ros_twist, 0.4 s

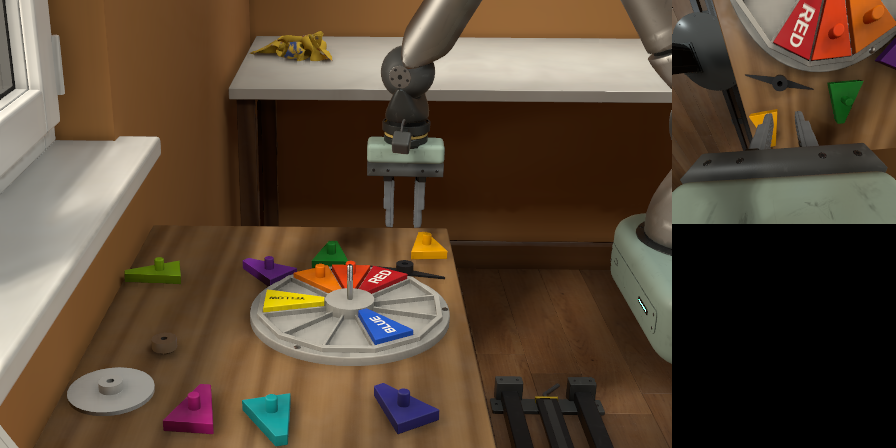R 431 -149 73, 0 0 -100, 100 -3 0, 31. Base. Camera 500 1226 603, 2 -93 -37, -100 -3 0

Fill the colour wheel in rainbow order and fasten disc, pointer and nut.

twist: {linear: {x: -0.088, y: -0.082, z: -0.038}, angular: {x: 0.01, y: -0.01, z: 0.62}}
gripper: {position: 0.031}
cmd_vel: {linear: {x: 0.000, y: 0.000}, angular: {z: 0.000}}
